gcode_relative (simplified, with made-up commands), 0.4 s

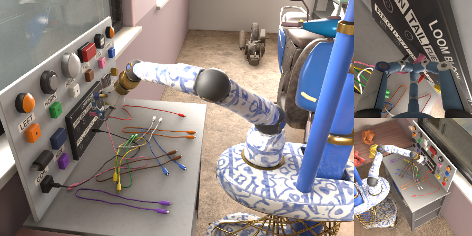R 694 -4 145, 65 0 -76, 33 -90 28, 0, tips 0 -7 133, 6 4 130, -6 6 134. Base. Camera 264 972 742, 11 -85 -51, -99 -13 1

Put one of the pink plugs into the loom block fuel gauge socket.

G91 G1 X-1.8 Y0.3 Z0.3 A0.0 B0.0 C0.0 S8.9
